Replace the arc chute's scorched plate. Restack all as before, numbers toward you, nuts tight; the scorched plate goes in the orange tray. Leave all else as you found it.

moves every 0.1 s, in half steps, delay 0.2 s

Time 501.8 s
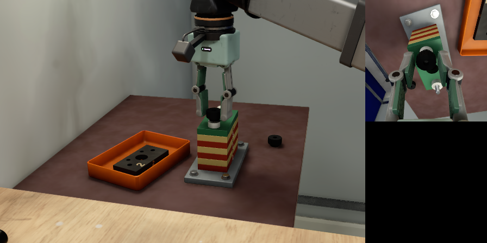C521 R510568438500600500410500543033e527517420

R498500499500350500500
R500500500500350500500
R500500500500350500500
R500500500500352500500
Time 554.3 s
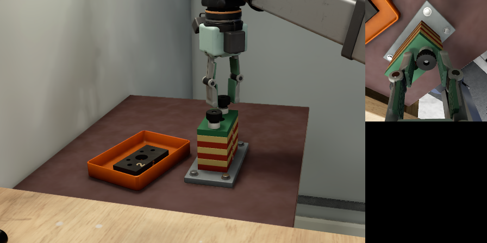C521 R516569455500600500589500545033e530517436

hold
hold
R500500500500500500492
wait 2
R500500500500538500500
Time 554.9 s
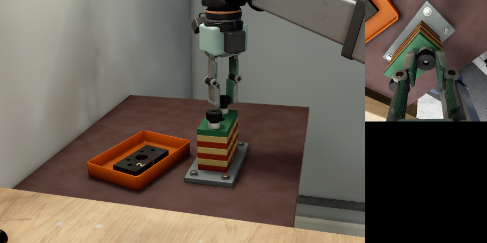C521 R516568455500600500589500546025e530517436

R500500500500578500500
R500500500500616500500
R500500500500634500500
R500500500500644500500
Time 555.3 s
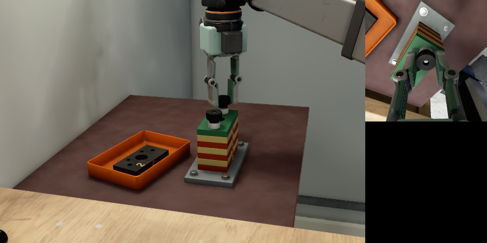C521 R516568455500600500597500524025e530517436

R500500500500648500500
R500500500500650500500
R500500500500650500500
R500500500500650500500
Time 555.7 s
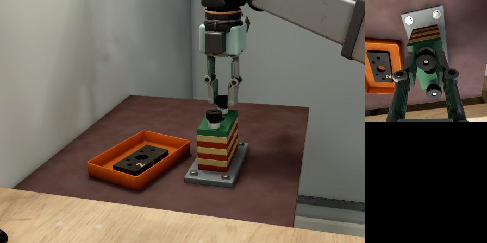C521 R515569455500600500590500456025e530517436

R500500500500650500500
R500500500500650500500
R500500500500648500500
R500500500500648500500
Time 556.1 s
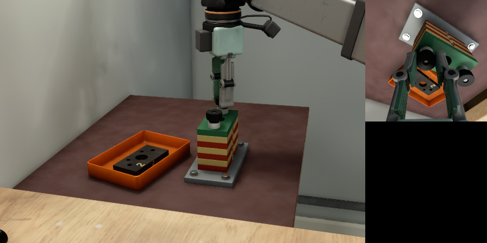C521 R515569455500600500517500402025e530517436

R501500498500650500500
R501500498500650500500
R501500498500650500500
R501500498500650500500
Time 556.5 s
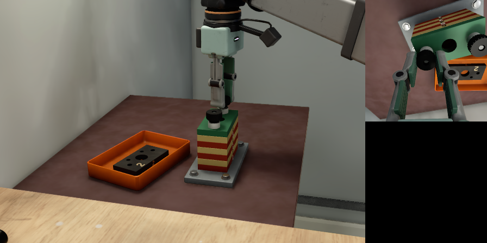C521 R515569456500600500439500421025e530517436

R501500498500650500500
R501500498500650500500
R501500498500650500500
R500500497500648500500
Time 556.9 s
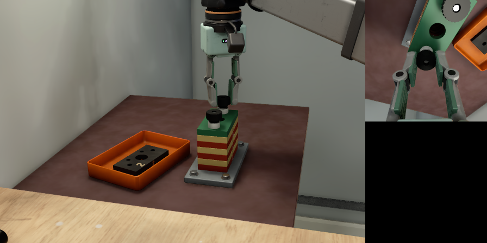C521 R516569456500600500400500492025e530517436

R498500499500648500500
R498500499500650500500
R498500499500648500500
R498500499500642500500
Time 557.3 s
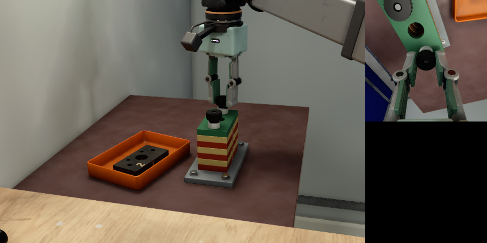C521 R516569456500600500427500569025e530517436

R498500499500628500510
R498500499500590500507
hold
hold
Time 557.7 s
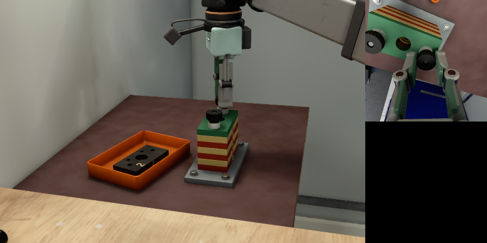C521 R516569455500600500496500600025e530517436

R500500500500500500500
R502500501500464500500
R500500500500424500500
R500500500500388500500
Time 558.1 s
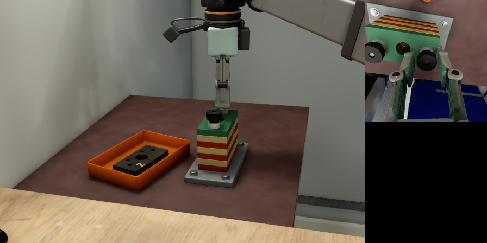C521 R515569455500600500508500600032e530517436

R500500500500366500500
R500500500500356500500
R500500500500352500500
R500500500500352500500
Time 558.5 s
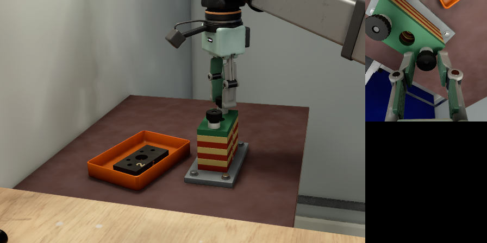C521 R516569455500600500449500586032e530517436

R500500500500352500500
R500500500500350500500
R500500500500350500500
R500500500500350500500
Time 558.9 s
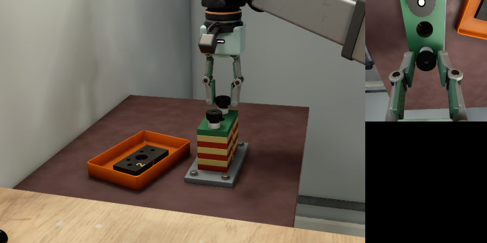C521 R516569455500600500402500521032e530517436

R500500500500350500500
R500500500500350500500
R500500500500350500500
R500500500501352498500
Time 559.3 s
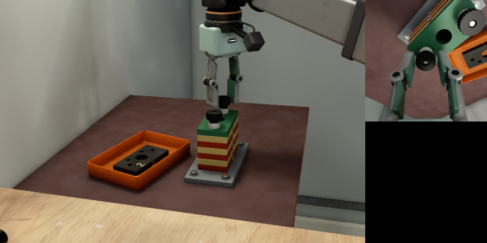C521 R516569455500600500419500441032e531517436

R500500500501352498500
R500500500500352500500
R500500500500350500500
R500500500500350500500
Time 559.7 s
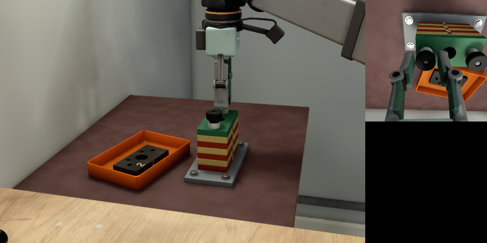C521 R516569455500600500489500401032e530517436

R500500500500350500500
R500500500500350500500
R500500500500350500500
R500500500500350500500
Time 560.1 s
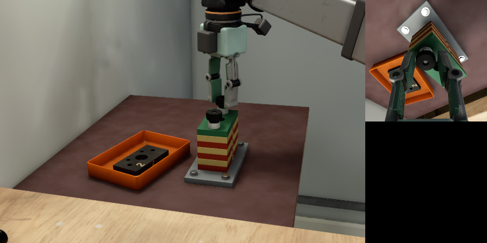C521 R516569455500600500567500425032e530517436

R500500500500352500500
R500500500500360500500
R500500500500374500500
R500500500500410500500
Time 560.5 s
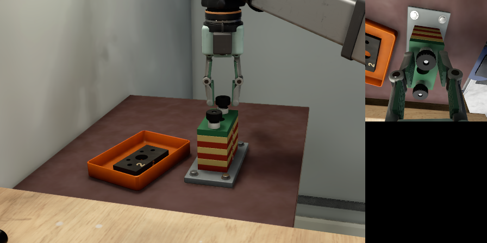C521 R516569455500600500600500499032e530517436

hold
hold
R500500500500494500486
hold
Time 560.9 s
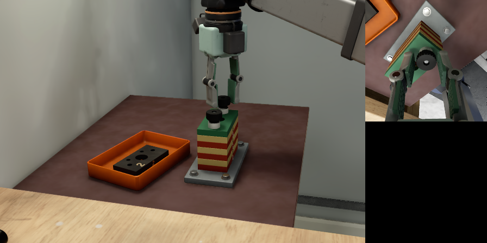C521 R516569455500600500589500545032e530517436

hold
hold
hold
R500500500500500500494
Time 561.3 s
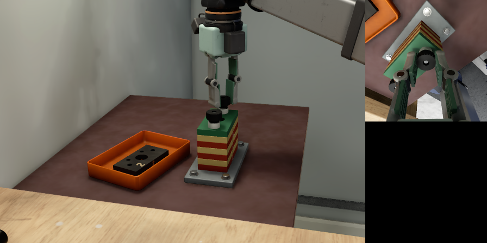C521 R516569455500600500589500547024e530517436

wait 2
R500500500500538500500
R500500500500578500500
R500500500500616500500
R500500500500634500500
R500500500500644500500
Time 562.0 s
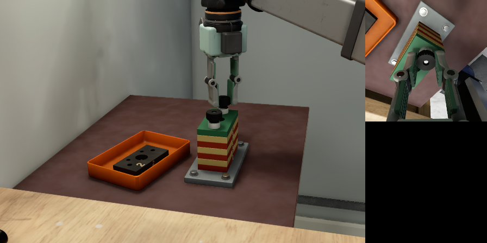C521 R516569455500600500597500524024e530517436

R500500500500648500500
R500500500500650500500
R500500500500650500500
R500500500500650500500
